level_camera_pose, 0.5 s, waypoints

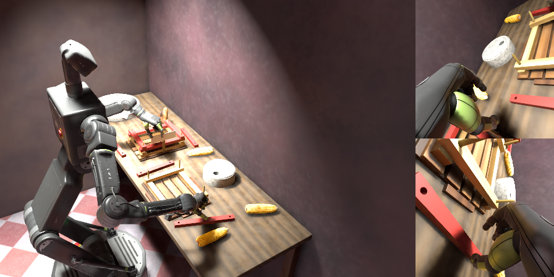R 36 1112 1142, 58 81 12, -20 -1 98, 30, tips 15 16 124, 15 78 126, 7 43 74, -10 40 66, -22 39 60. L -228 1009 1602, 27 96 -5, -93 27 26, 30, tips 15 -16 125, 15 -78 125, 6 -44 74, -10 -40 66, -21 -39 60. Base. Camera 1175, 3 53 84, 100 -5 0
R509778536558581512480499598030t500500500i500500500m500500500r500500500l500500500 L443752651527596495407527526030t500500500i500500500m500500500r500500500l500500500 B500500500

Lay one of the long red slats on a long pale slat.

R509790536558580512480500598030 L443752651527596495407527525030l501500499
